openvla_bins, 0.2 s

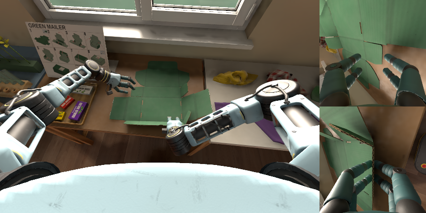R 63 90 649, 1 -12 99, -1 99 12, 0, tips 19 -6 130, 19 7 130, -19 7 130, -19 -7 129. L -176 -111 759, 67 27 69, -74 23 63, 50, tips 19 33 131, 19 -33 131, -19 -33 131, -19 33 131. Base. Head 0 62. Camera 1444, 0 -47 -88

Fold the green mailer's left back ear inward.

130 128 127 129 121 133 0 128 128 128 128 128 128 128 128 128 128 128 128 128 128 128 128 128 128 114 128 128 128 128 128 128 128 128 128 128 128 128 128 128 128 128 128
